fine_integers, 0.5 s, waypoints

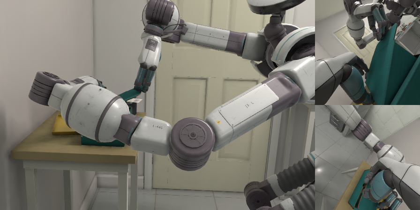R 634 136 186, 25 -34 -91, 10 94 -33, 16, tips 21 39 153, 31 75 153, 6 75 154. L 808 131 101, -10 -63 -77, 41 68 -61, 73, tips 17 -10 153, 30 -103 154, 6 -103 154. Base. Camera 531 1334 431, 4 -97 -25, -100 -5 3
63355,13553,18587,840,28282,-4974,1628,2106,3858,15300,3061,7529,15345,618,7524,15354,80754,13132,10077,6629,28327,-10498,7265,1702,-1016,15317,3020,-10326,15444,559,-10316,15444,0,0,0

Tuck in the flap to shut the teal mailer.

63913,13451,18110,1061,27856,-4913,2183,2136,3910,15272,2799,8021,15560,517,8113,15552,80651,13144,9956,6536,28401,-10556,5784,2829,-1682,15275,3014,-10270,15445,562,-10369,15446,15,-5,1
